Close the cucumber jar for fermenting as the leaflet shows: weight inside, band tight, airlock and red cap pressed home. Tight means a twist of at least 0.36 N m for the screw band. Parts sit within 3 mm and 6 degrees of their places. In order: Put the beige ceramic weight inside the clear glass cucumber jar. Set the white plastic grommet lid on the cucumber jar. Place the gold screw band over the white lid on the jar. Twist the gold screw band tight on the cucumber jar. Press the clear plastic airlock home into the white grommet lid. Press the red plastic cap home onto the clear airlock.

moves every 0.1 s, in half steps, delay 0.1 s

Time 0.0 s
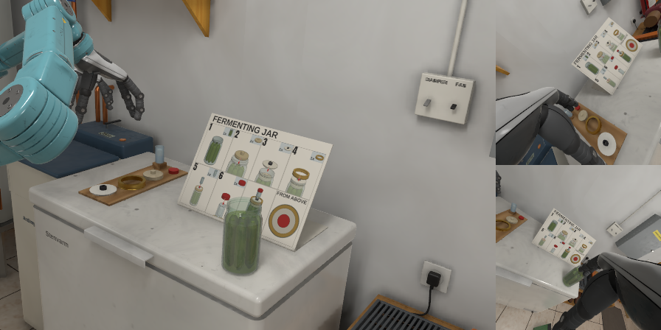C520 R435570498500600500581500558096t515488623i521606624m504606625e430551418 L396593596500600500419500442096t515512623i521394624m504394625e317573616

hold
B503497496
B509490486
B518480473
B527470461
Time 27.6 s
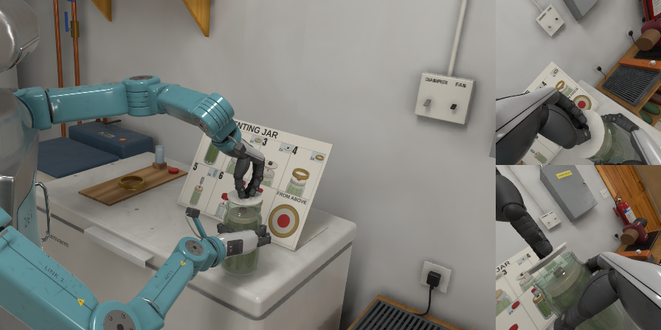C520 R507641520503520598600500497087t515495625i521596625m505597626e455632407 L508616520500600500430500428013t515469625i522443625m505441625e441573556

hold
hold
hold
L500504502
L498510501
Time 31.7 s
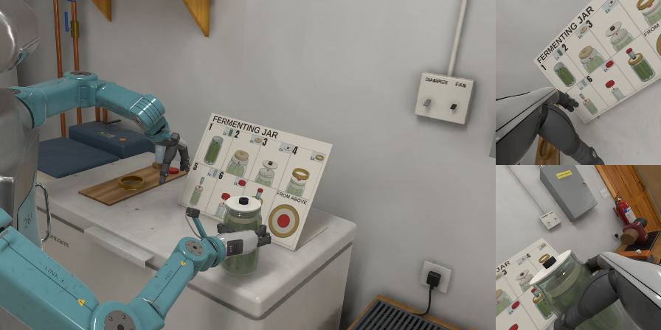C520 R507641520503520598600500497087t515495625i521596625m505597626e455633407 L456632580500600500459500409096t515512623i521396625m504395626e389581599

L432528582500484500500
L432528582500482500500
L432528582500482502500
L432526584502484500500
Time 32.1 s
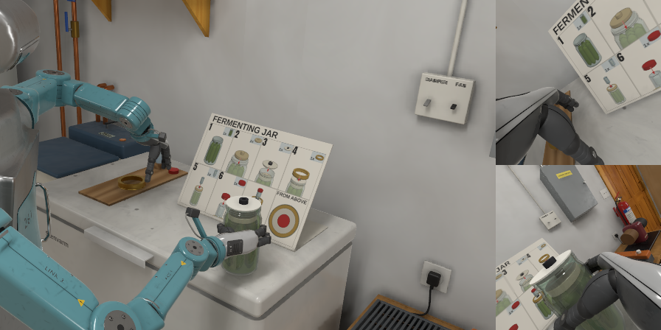C520 R507641520503520598600500497087t515495625i521596625m505597626e455633407 L442638597500600500470500404096t515511623i521396625m504395626e369582601

L432526584502484500500
L430526584500486500500
L430524582500488500500e430496483
L433522578500492500500e439500481
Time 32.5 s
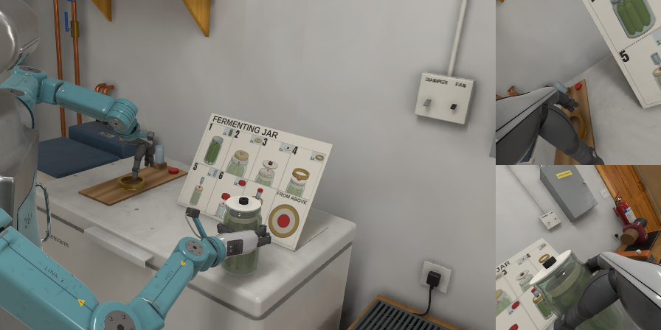C520 R507641520503520598600500497087t515495625i521596625m505597626e455633407 L426644617500600500482500402096t515511623i521396625m504395626e349580598

L441522572500494500500
L453522556
L471522534
L486518515
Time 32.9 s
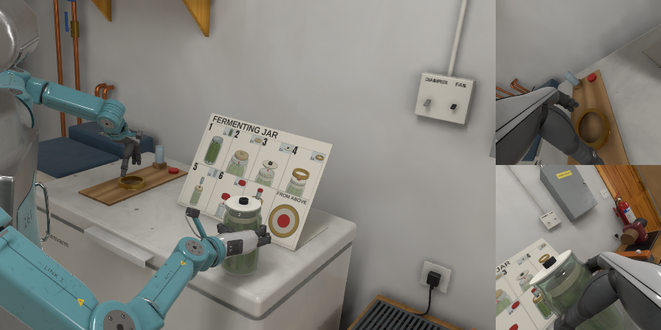C520 R507641520503520598600500497087t515495625i521596625m505597626e455632407 L416649628500600500484500401096t515511623i521396625m504395626e342580595

L495516505
L500510502
hold
hold
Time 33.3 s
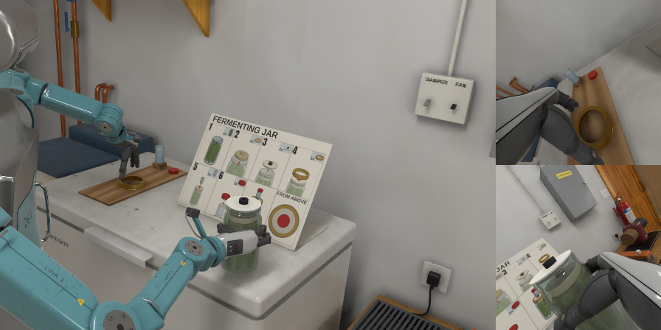C520 R507641520503520598600500497087t515495625i521596625m505597626e455632407 L415651629500600500484500401096t515511623i521396625m504395626e342580595

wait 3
L504512507
L509524515
L510532517
L507534512
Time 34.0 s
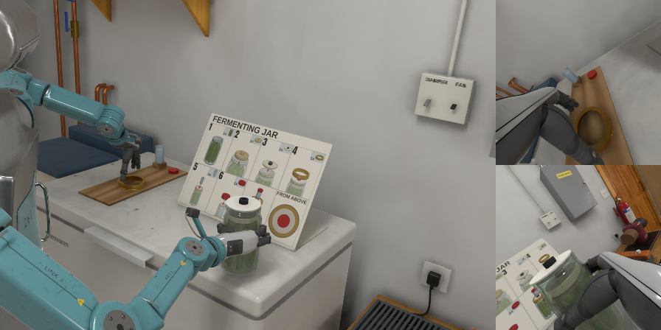C520 R507641520503520598600500497087t515495625i521596625m505597626e455632407 L416653631500600500484500401096t515511623i521396625m504395626e344580596

L504532507
L502526500t500494501i500503501m500502500
L500518500t500488501i500508501m500508500
Lt500486501i500511501m500511500
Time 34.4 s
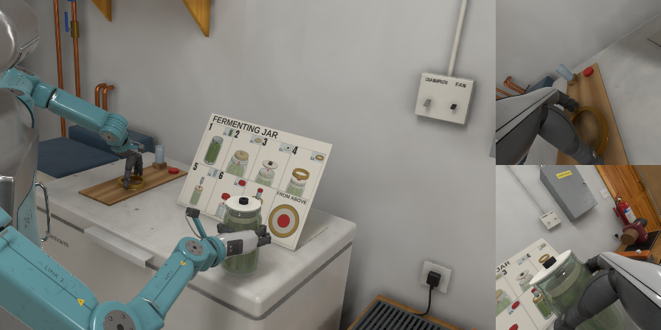C520 R507641520503520598600500497087t515495625i521596625m505597626e455632407 L417660632500600500484500401096t515508624i521398625m504396626e348581597

Rt501531502m499488500 L500502500t500495500i500510500m500511500
Li500499500m500499500
Lt501489502i499502501m500499500
Lt501481502i499506502m500501500
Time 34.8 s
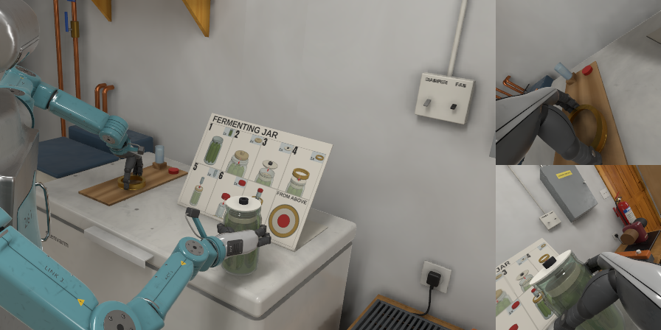C520 R507641520503520598600500497086t515495625i521596626m504597626e455632407 L417661632500600500484500401086t515503624i522402626m504402626e348581597

Lt500482501i499511502m500505500
Li500513501m501507500
hold
hold
Lt500483501i499511502
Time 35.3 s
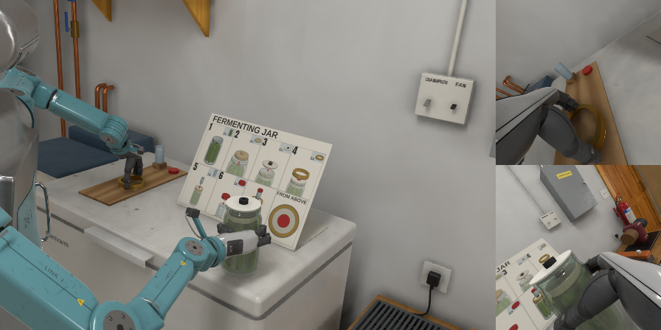C520 R507641520503520598600500497086t515495625i521596626m504597626e455632407 L417661632500600500484500401083t515500625i522403626m504402625e348581597

hold
hold
L503488497
L506476491
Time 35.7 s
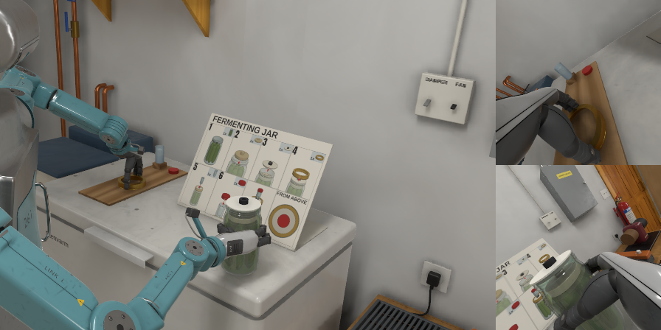C520 R507641520503520598600500497086t515495625i521596626m504597626e455632407 L417660632500600500484500401083t515500625i522403626m504402625e347581597

L521470474500498500500
L536470455
L553468435500498500500
L562466423500496500500
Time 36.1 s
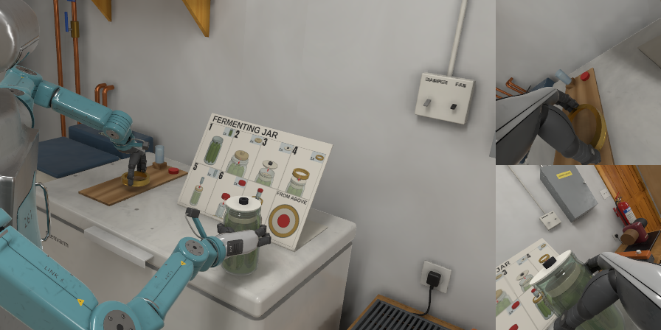C520 R507641520503520598600500497086t515495625i521596626m504597626e455632407 L424654623500600500485500401083t515500625i522403626m504402625e351581598

L568462418500492500500
L568460418500490500500
L567460420500490500500
L567460420500490502500t502483500m500506500
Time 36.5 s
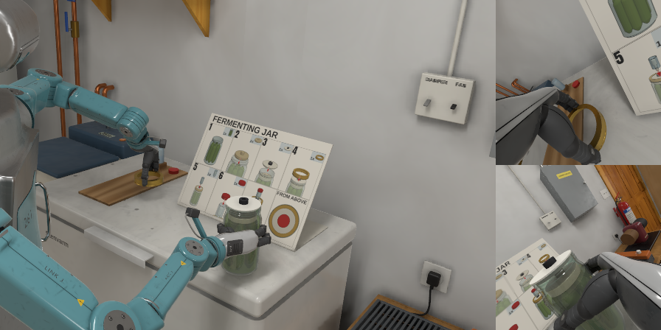C520 R507641520503520598600500497086t515495625i521596626m504597626e455632407 L438645606501600500492500400083t515500625i522403626m504402625e367583601

L567458420500490502500e603494499
L567456420500490500500e605488491
L565454421500490500500e605484483
L565456419500490502500
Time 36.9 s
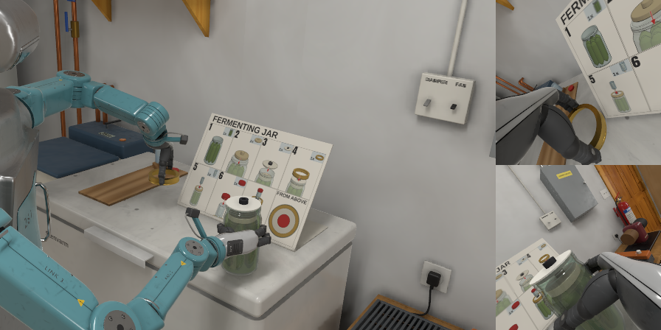C520 R507641520503520598600500497086t515495625i521596626m504597626e455633407 L451637592500600500498500400083t516500624i522403626m504402625e383582601

L567456420500490500500e608472463
L567456420498490500500e599452456
L565456419498490500500e596438445
Rt500531502m500489500 L565456419500490500500e590434436
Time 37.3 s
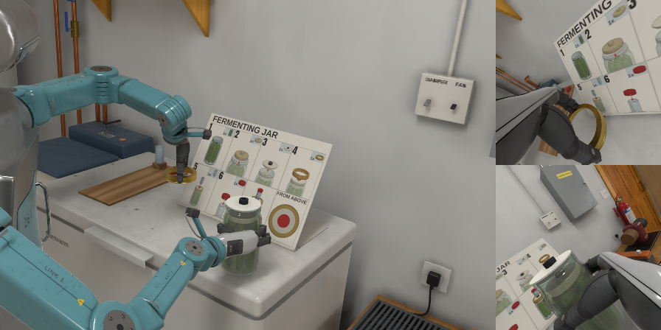C520 R507641520503520598600500497086t515495625i521596626m504597626e455632407 L465628575500600500506500400083t516500624i522403626m504402625e406576594

L565458419500490500500t500483501e585428424
L565460419500490500500e575428413
L566462417500490500500e569434404
L566464415500490500500e564452398
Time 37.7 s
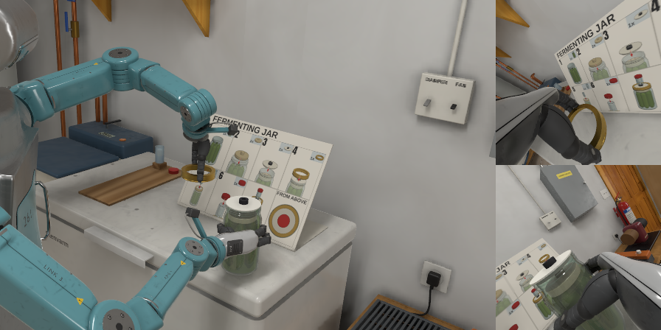C520 R507641520503520598600500497086t515495625i521596626m504597626e454632408 L479620558500600500514500401083t516500624i522403626m504402625e424561578

L568466416500490500500e560476397
L566470415498490500500e556496398
L567478413499492498500e551508395
L567486413500492498500
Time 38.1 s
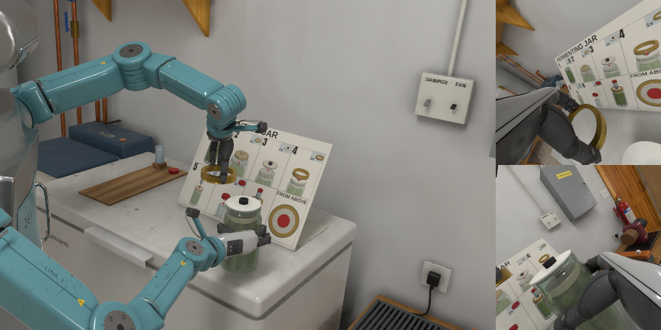C520 R507641520503520598600500497086t515495625i521596626m504597626e455633407 L495612538499600500522500402083t516500624i522403626m504402625e439556551

L564498415
L558508424
L540518446500498498500e522552411
L524524469e511550447
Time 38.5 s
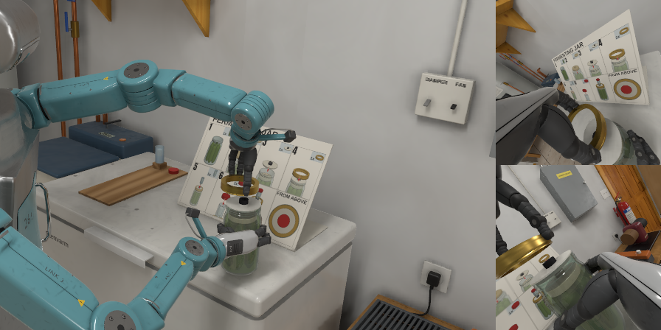C520 R507641520503520598600500497086t515495625i521596626m504597626e455632407 L506613522499600500524500403083t516500624i522403626m504402625e446564527

L511522488t499483501
L505516497
hold
L500504502
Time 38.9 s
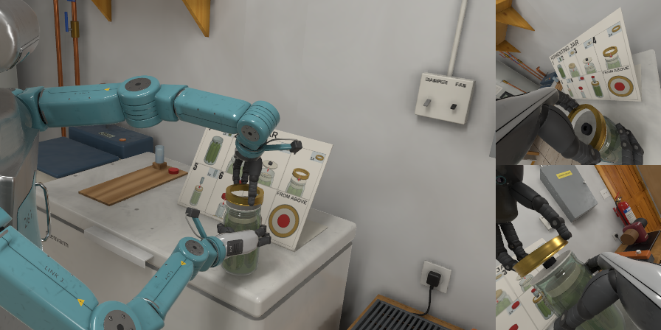C520 R507641520503520598600500497086t515495625i521596626m504597626e455632407 L508617521500600500525500403083t514500625i522403626m504402625e447568524

hold
hold
hold
L500504502
L500510502
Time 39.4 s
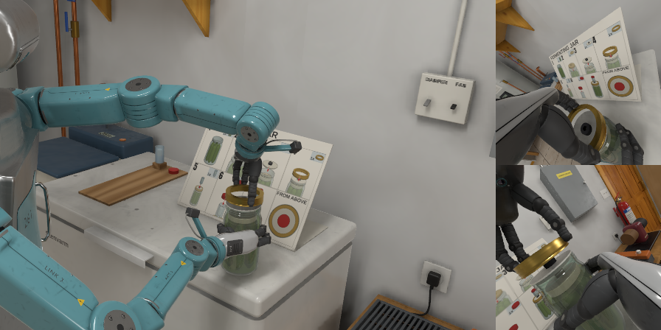C520 R507641520503520598600500497086t515495625i521596626m504597626e455632407 L508617521500600500525500403083t514500625i522403626m504402625e447569525

L500518502
L500522500
L500522500
L500520500500504500500
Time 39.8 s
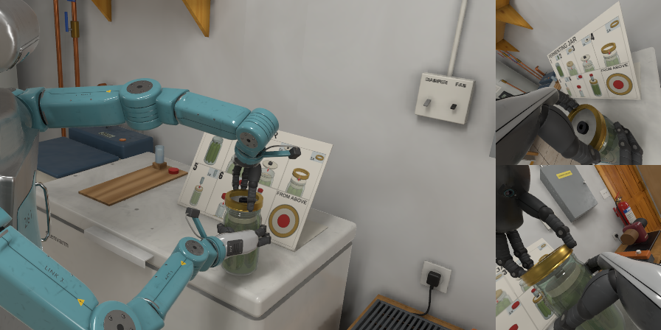C520 R507641520503520598600500497086t515495625i521596626m504597626e455632407 L508621521500600500525500403083t514500625i522403626m504402625e447571525

L500514500500530500500
L500506498500558500500t502483501i499510501
L500504500500582500500
L500504498500598500500
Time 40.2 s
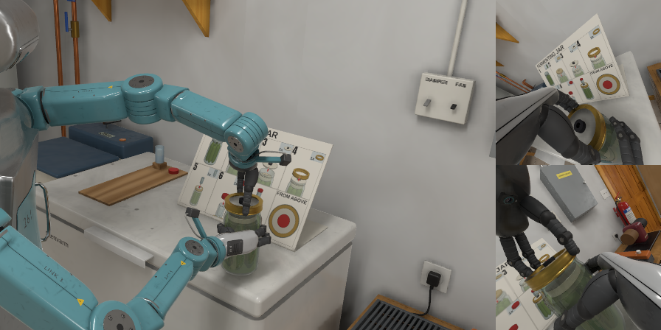C520 R507641520503520598600500497086t515495625i521596626m504597626e455632407 L507622521500600500497500400083t514501625i521403626m504402625e447569533

L498504500500604502500
L498504500500606502500e467498599
L498504500500606500500
L498504500498606500500
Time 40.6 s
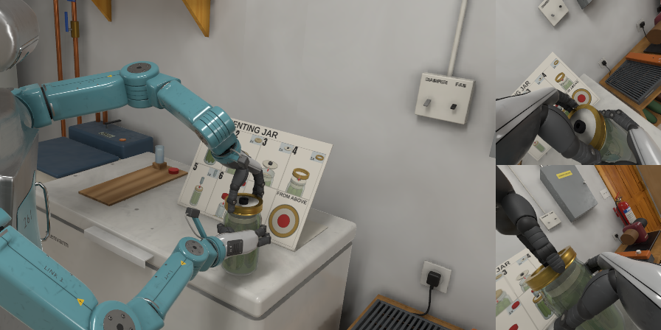C520 R507641520503520598600500497086t515495625i521596626m504597626e455632407 L507623520500600500431500428083t515501625i521404626m504403625e441565553

L498506501500606500500
L498506501500606500500e456512571
Rt499531502m501488500 L498504501500604500500
L498504501498602500500t499482501m501505501
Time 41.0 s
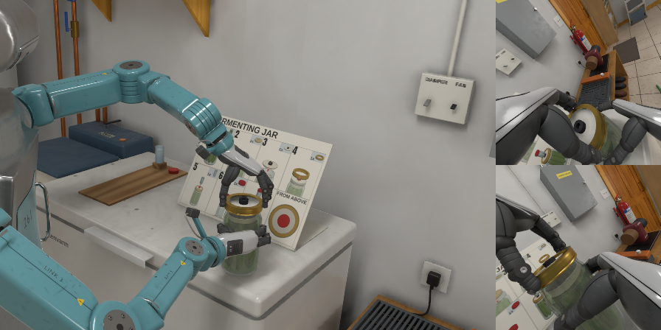C520 R507641520503520598600500497086t515495625i521596626m504597626e455633407 L506623520500600501400500504083t516501625i521403626m504403625e430568573

L498504501498598500500
L499504504498592500500
L500504502500590500500
L501504502500590500500
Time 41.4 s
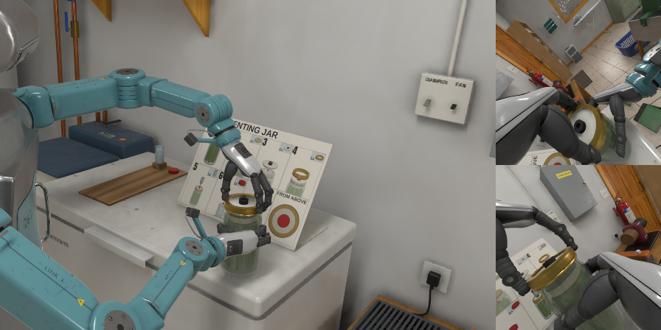C520 R507641520503520598600500497086t515495625i521596626m505597626e455632407 L506623521500600501424500565083t515500625i521403626m504402626e429575576

L501504502500590500500
L501504502498584500500
L500504502498570500500
L500504500498540501500
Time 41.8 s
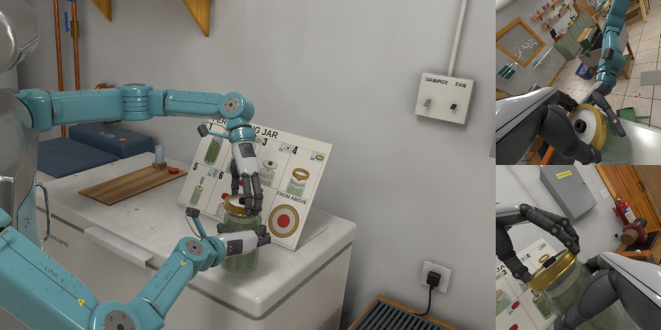C520 R507641520503520598600500497086t515495625i521595626m505597626e455632407 L506623521501600500472500596083t516500625i521403626m504402626e435581568

hold
L500504500500504500500
hold
hold
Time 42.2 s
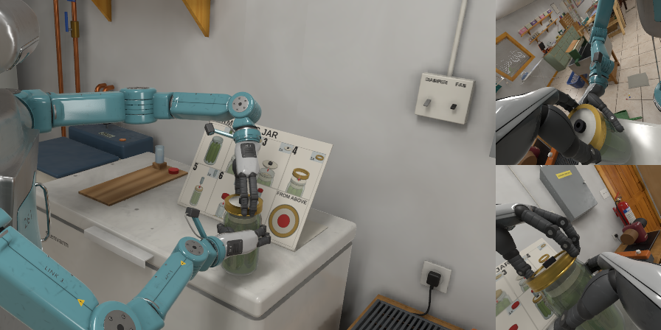C520 R507641520503520598600500497086t515495625i521596626m505597626e455632407 L506623521500600500478500598083t515500625i521403626m504402626e437581566

L500504500500498500500t499489501i500507501m500504500
Lt500497500i500502500m500501500
Lt500501500i500499500m500499500
L502504500500494500500t500501500i500498500m500498500
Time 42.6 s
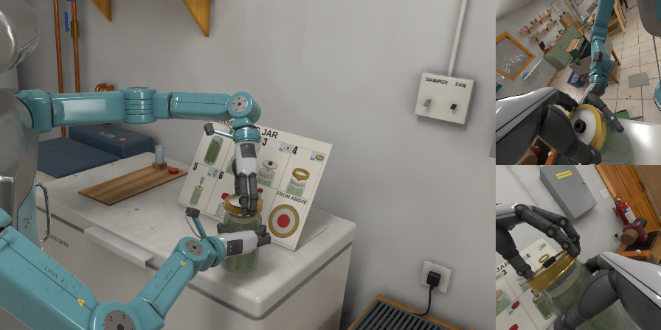C520 R507641520503520598600500497086t515495625i521595626m505597626e455632407 L506623521500600500477500597085t515502624i522402625m504402626e436581566

L502502500500468500500t500501500i500498500m500498500
L500500500500440500500t500502500i500498500m500497500
L498498500500422500500t501508499i500495499m500494500
L499498498500414500500m500495500
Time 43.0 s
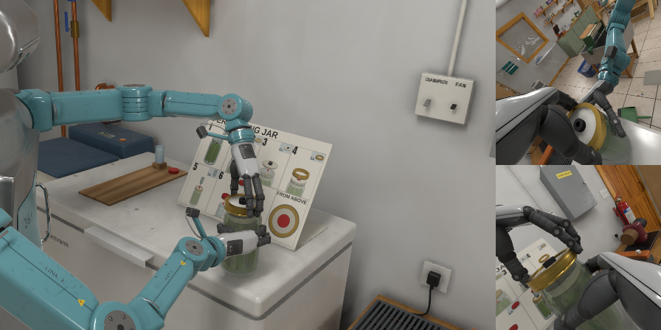C520 R507641520503520598600500497086t515495625i521595626m505596626e455633407 L506624521500600501450500587091t515505624i522399625m504399626e433581571

L501498496498410500500t500505499i499497499
L501498496498408500500
L500498498498408500500e503480495
L502498499500402500500
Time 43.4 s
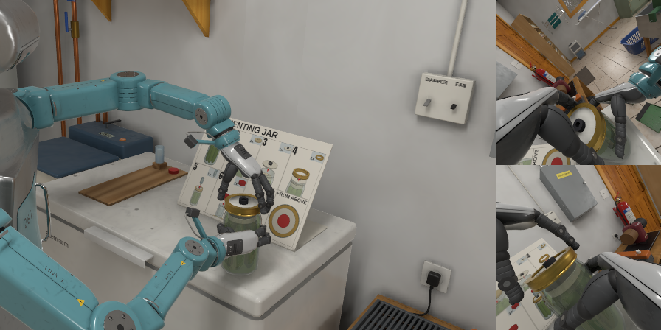C520 R507641520503520598600500497086t515495625i521595626m505596626e455632407 L506623521500600500408500539096t515511623i521395624m504395626e428575577

L504498499500396500500
L506498499500394500500
L504500499500392500500
L504500501502390500500e547486417
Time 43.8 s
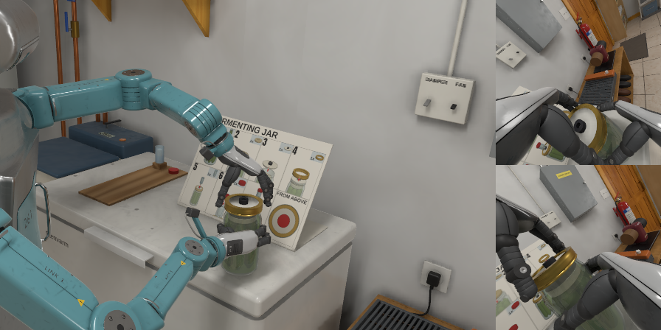C520 R507641520503520598600500497086t515494625i521595626m505596626e455632407 L507623521500600499405499468096t515511623i521395624m504395626e433572570

L504500501502390500500e546486406
L504498501502390500500
L500498502502392500500
L498500501501404502500e528506404
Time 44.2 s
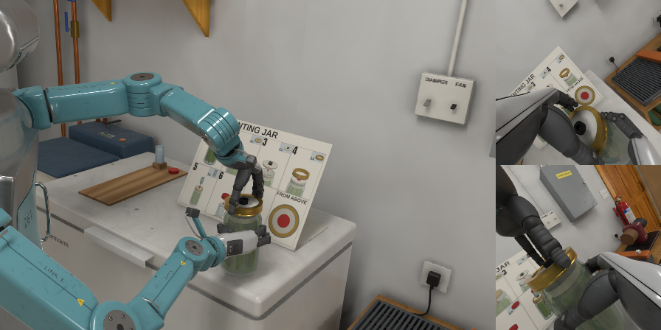C520 R507641520503520598600500497086t515494625i521595626m505596626e455632407 L508623521501600500465500406096t515511623i521395624m504395626e444572547

L498502500501424502500t500492501i500507501m500502499e517496416
L500498500502456500500t500487501i500513501m500508499
L500498500500486500500t500486501i500514501m500512500
Rt500532502m499489500 Lt500499500i500505500m500513500
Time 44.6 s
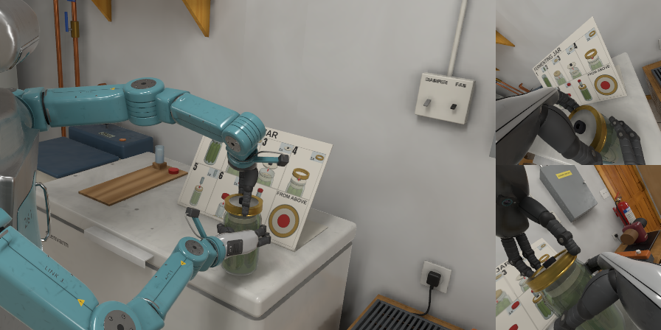C520 R507641520503520598600500497086t515494625i521595626m505596626e455632407 L508623521500600500500500400085t515503624i521404625m504402625e447571536

L500500502500508500500t500494501i500503501m500499500
L500500500500534500500t500486502i500507502m500499501
L500500498500564500500t500478502i500511502m500501501
L500500500500588500500i500512501m500504500e475478586
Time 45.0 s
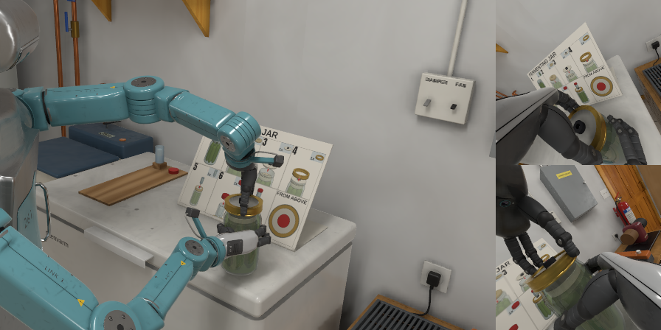C520 R507641520503520598600500497086t515495625i521595626m504597626e455632407 L508623521500600500484500401084t516502624i521404626m504402626e446571539

L500502502500602500500t499481501m500505500
L498502501500608500500
L498502501500610502500m501503500e454496596
L497502503500612502500
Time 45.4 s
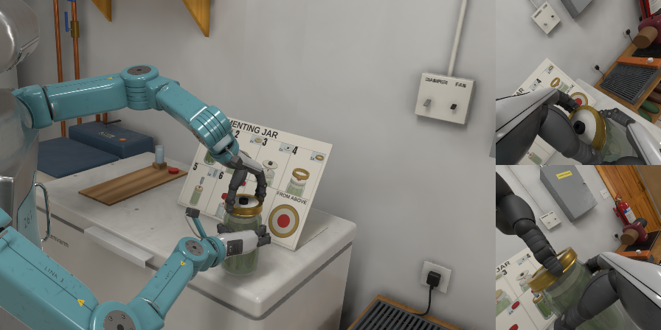C520 R507641520503520598600500497086t515495625i521595626m504597626e455633407 L507623520500600500423500437083t516502625i521405626m504403626e440567557

L497502503498610500500
L499502504498608500500e457520566
L499502504498606500500
L499502504498600500500
